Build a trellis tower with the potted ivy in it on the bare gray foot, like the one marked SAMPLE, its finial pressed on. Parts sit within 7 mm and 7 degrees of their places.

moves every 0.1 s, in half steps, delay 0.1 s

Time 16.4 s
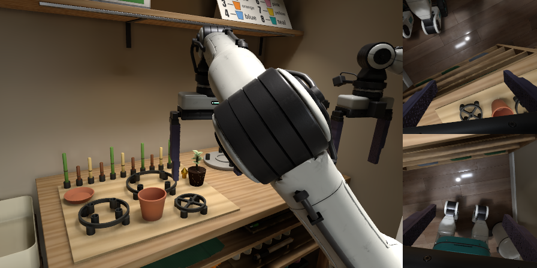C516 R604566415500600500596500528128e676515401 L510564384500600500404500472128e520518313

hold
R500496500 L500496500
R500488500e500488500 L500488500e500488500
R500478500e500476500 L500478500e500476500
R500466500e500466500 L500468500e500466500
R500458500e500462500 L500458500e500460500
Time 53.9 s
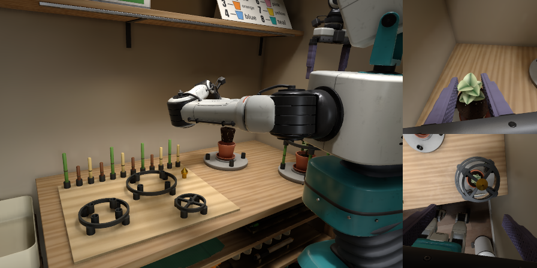C516 R620519509500600500596500528128e682475474 L541572555551557564579500438043e493540438

hold
L499504501
L499510501
L500518500
L500524500
L500532500
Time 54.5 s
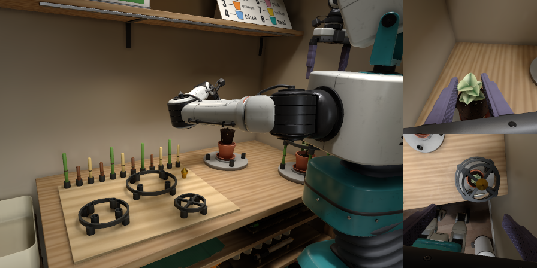C516 R620519509500600500596500528128e682475474 L541575555551557564579500438043e494542438

L500540500
L500544500
L500544500
L500542500
L500540500
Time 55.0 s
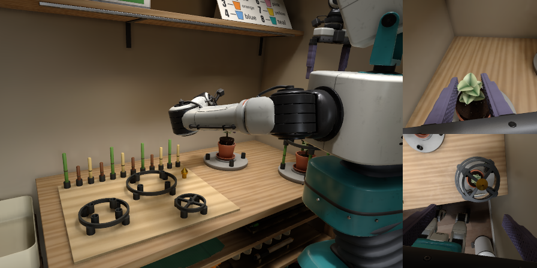C516 R620519509500600500596500528128e682475474 L541587555551557564579500438043e495548438

L500530500
L499520499
L499510499
hold
hold
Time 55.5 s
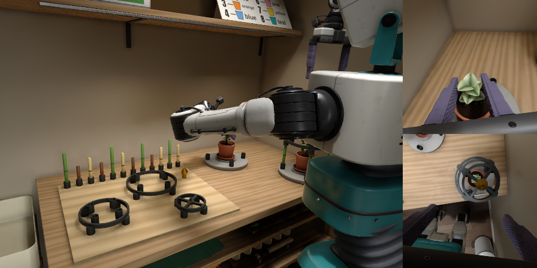C516 R620519509500600500596500528128e682475474 L541592555551557565579500438043e496550438

L500502500499500501517
hold
hold
hold
L500502500
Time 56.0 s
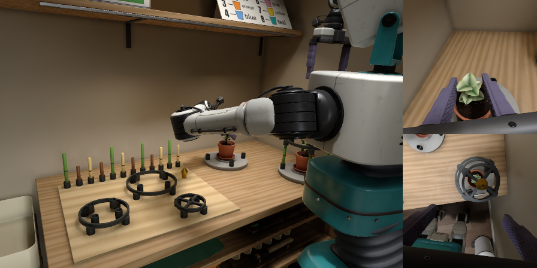C516 R620519509500600500596500528128e682475474 L541593555551558564579500438061e496550438

hold
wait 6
L496486493
L487472485
L476454473
L470440462
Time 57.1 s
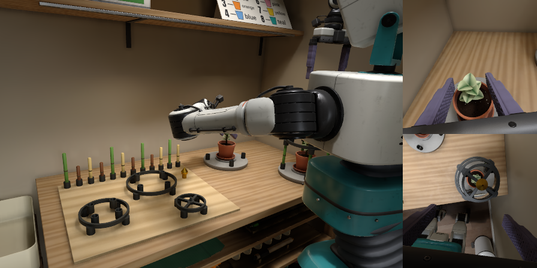C516 R620519509500600500596500528128e682475474 L538587552550558564579500438060e492547435

L457430452499492501500
L444432445494484503470
L427448440490476504500
L413466437487468507500
L405484440486466506500
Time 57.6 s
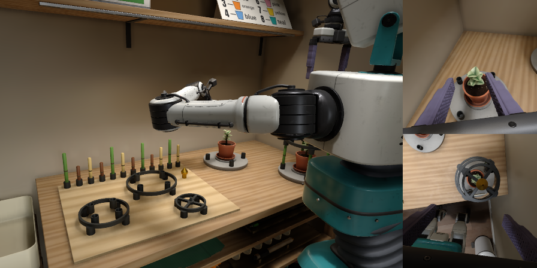C516 R620519509500600500596500528128e682475474 L524572539538562568587500451060e480536418

L400500442486466506500
R500500500 L398512445486468506500
L396520449486470503500e485484452
L398532453487472502500
L399540457490474502500
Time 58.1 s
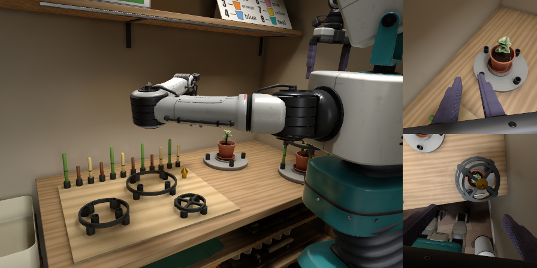C516 R620519509500600500596500528128e682475474 L496574523514572568598500480030e475532402

L408546466490480502500
L421546475493484501500
L445544488496490501500
L465536496497494500500
L483522500499496501500
